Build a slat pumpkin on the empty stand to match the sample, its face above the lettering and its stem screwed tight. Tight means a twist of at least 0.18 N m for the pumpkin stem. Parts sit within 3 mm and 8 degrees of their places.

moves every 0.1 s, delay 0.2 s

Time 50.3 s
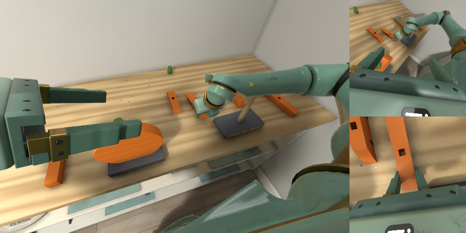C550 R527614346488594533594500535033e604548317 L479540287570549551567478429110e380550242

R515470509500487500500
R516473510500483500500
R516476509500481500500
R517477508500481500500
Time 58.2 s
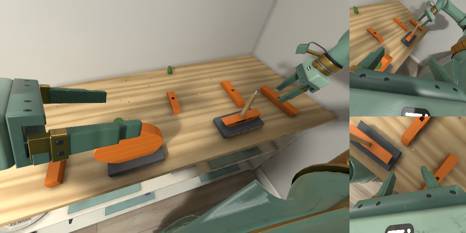C550 R600590351466593514538500592064e632535272 L479540287570549551567478429110e380551242

R522499509500518500500e501504496
R522500509500518500500
R522501509500519500500
R522502509500519500500
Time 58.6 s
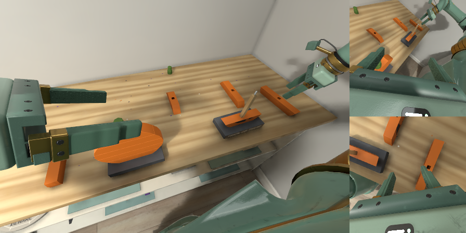C550 R609590355471593522562500579064e632536271 L479540287570549551567478429110e380551242

R522503509500519499500
R522505509500518499500
R520507508500518500500
R517509507500517500500
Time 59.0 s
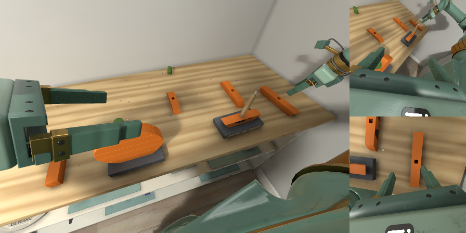C550 R618591359479593529581500559064e632537270 L479541287570549551567478429110e380551242

R511510504500514500500
R506508502500509499500
R502504500501504499500e500503500
Re500503499
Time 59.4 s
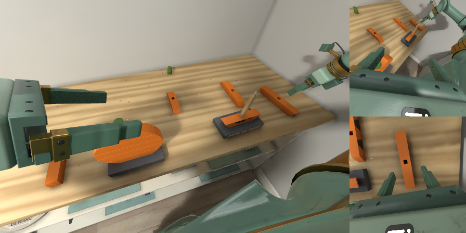C550 R624595362486594533592500539064e632537271 L479541287570549551567478429110e380551242

R500500500500500500500
hold
hold
R497511498
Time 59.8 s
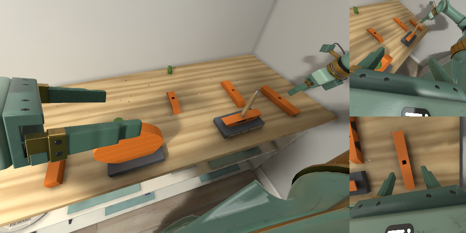C550 R624595362487593533593500538064e632537271 L479540287570549551567478429110e380550242

R493523497
R493533497
R496538498e499508505
R498534499e499508506
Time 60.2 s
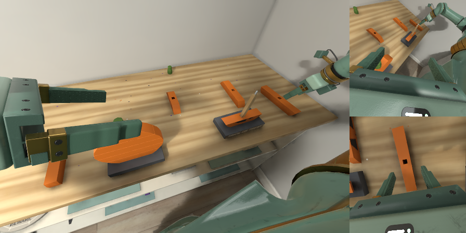C550 R622603361487594533593500538064e632538271 L479540287570549551567478429110e380550242

R499524500e499505505
R500511499e500502502
hold
R500499500
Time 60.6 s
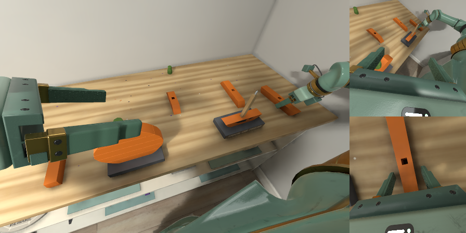C550 R622615360487594533593500538064e631540273 L479540287570549551567478429110e380550242

hold
R500499500500500500460
R500499500500500500460
R500499500500500500460
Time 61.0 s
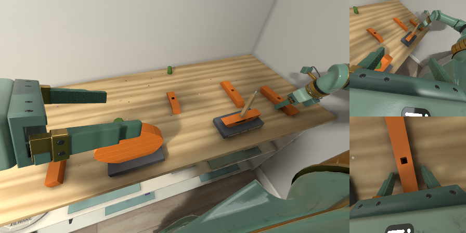C550 R622615361487594533593500538064e631541274 L479540287570549551567478429110e380551242

R500500500500500500467
R500498499
R500488498
R501475497500501500500
R503462495500505500500
